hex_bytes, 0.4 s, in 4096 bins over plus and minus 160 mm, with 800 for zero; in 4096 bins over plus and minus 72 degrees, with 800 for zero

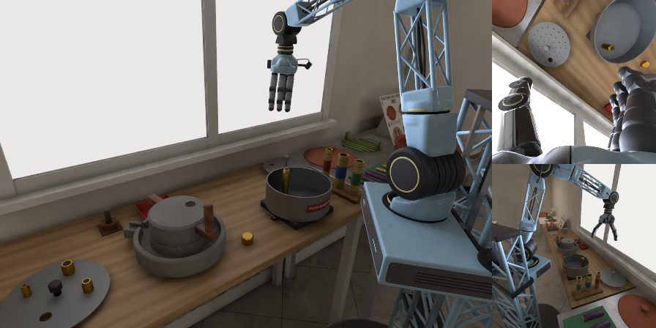R 148 284 1221, 0 100 0, -21 0 -98, 152, tips 0 -90 176, 30 87 178, 0 87 178, -30 87 178. Camera 657, 1 42 91, 100 -2 0

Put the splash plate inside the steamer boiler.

85F659AEA7E77FD8712D18008937FF8007537FD8007537FD8007537FD
